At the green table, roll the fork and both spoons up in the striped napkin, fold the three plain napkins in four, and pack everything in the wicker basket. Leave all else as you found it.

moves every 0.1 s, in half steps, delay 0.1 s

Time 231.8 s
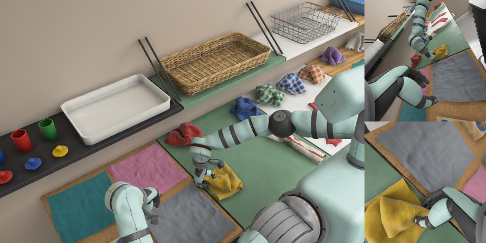C542 R515755448552577537435564459025t512521604i517558605m503558605e573677440 L467709383500600500467500406032t513483605i518438605m503438605e487702307

R500478496497500505500e507496517
R498466495493500510500i500502500e517492535
R498454495489502513500m500501500
R503450499489506519500
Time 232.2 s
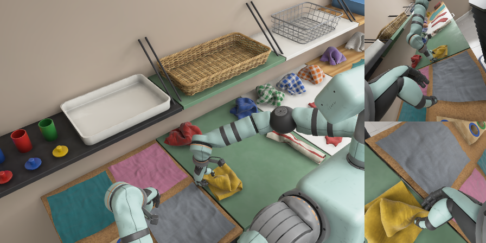C542 R514750447548581534431559457030t512518604i517561605m503560605e577674448 L467709383500600500467500406032t513483605i518438605m503438605e487702307

R511454505491512524500
R520458510490514526500
R527462513490514526500
R532466516489516523500
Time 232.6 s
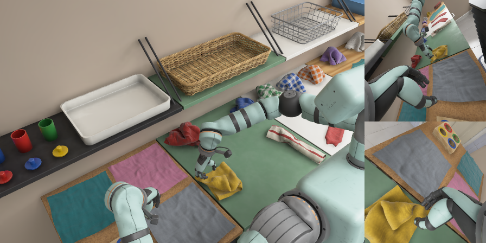C542 R515742448537589526420544459030t512518604i517561605m503561605e586670460 L467709383500600500467500406032t513483605i518438605m503438605e487702307

R535472515489516523500
R535476515491518522500
R535478515490520520500
R536480513490522517500e567526528
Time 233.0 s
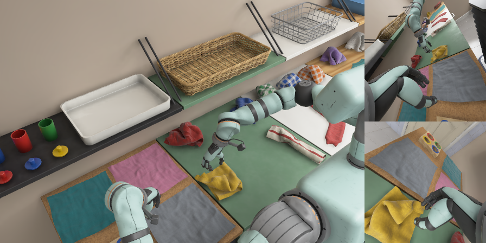C542 R523736451520597514408524469030t512518604i517561605m503561605e605670473 L468709383500600500467500406032t513483605i518438605m503438605e487702307

R538482514490524517500e572556517
R541484515492524516500e579584502
R542486518492524516500e577594488
R542490518493522514500e569584482
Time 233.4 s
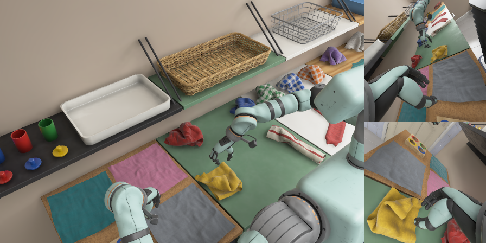C542 R530732454509600505401509485030t512518604i517561605m503561605e622686475 L467709383500600500467500406032t513483605i518438605m503438605e487702307

R539494516494520513500e557566479
R527496509496514509500e538546481
R517498506498508504500e521526488
R510500503e507512495
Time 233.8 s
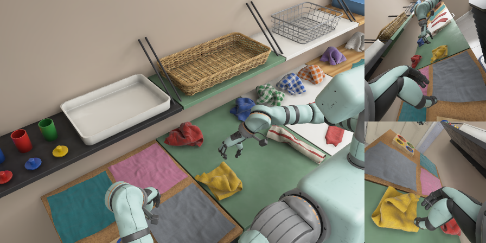C542 R537731457500600500400500498030t512518604i517561605m503561605e632696471 L468709383500600500467500406032t513483605i518438605m503438605e487702307

hold
hold
hold
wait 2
R502498496
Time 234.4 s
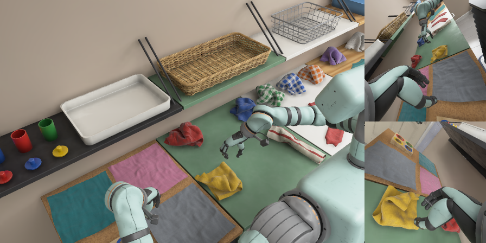C542 R537731457501600500400501499030t512518604i517561605m503561605e632697471 L467709383500600500467500406032t513483605i518438605m503438605e487702307

hold
hold
hold
R501500498499502502500t500494500i500506500m500506500
R499502497499506502500t500492500i500508500m500508500e497520488
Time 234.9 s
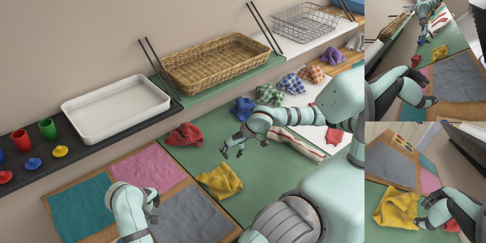C542 R537732457500600500400500500032t512517604i517562605m503562605e632697471 L467709383500600500467500406032t513483605i518438605m503438605e487702307

R494508495497510501500e490536475
R491514491496514500500e488546465
R489520490495518502500e485552457
R488522492495516502500e487548458
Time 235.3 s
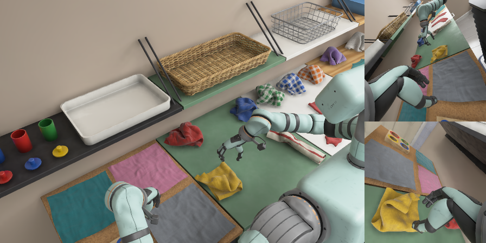C542 R535734455500600497400500508045t512511604i518568605m503568605e630704466 L467709383500600500467500406032t513483605i518438605m503438605e487702307

R494514495497510501500e491528473
hold
hold
hold
hold
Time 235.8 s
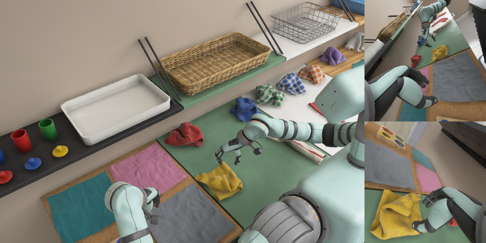C542 R534737455499600495401500514046t512510604i518568605m503568605e629710460 L468709383500600500467500406032t513483605i518438605m503438605e487702307

Rt501504500i500497500m500497500
Rt501506500i500495500m500495500
Ri500495500
Rt500505500i500495500m500495500
Ri500495500m500495500
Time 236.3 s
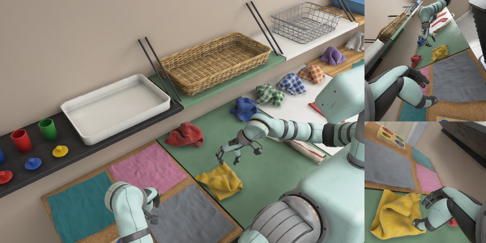C542 R534737455499600495401500514035t513516604i517563605m503563605e629710460 L467709383500600500467500406032t513483605i518438605m503438605e487702307

Rt500503500i500495500m500495500
Rt500503500i500495500m500495500
Rt500503500i500495500m500495500
Rt500503500i500495500m500495500
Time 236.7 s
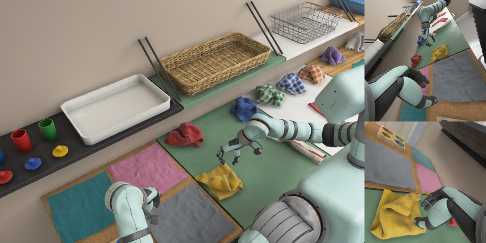C542 R534737455499600495401500514025t513519604i517557605m503557605e629710460 L467709383500600500467500406032t513483605i518438605m503438605e487702307

Rt500504500i500495500m500495500
Rt500504500i500495500m500495500
Rt500504500i500495500m500495500
Rt500504500i500495500m500495500
